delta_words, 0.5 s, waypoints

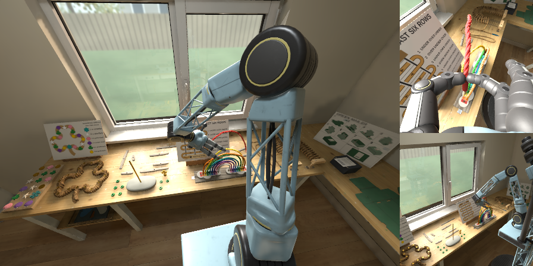R 66 582 590, 64 66 39, 51 0 -86, 0, tips 0 -13 157, 30 95 176, 0 10 161, -30 94 176. Base. Camera 905, 0 65 76, 100 0 0

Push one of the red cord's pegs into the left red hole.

R left 49 down 181 near 31 tipaway 16 cw 3 tipright 28t500515490i500500500m500474481r500501500 B500500500
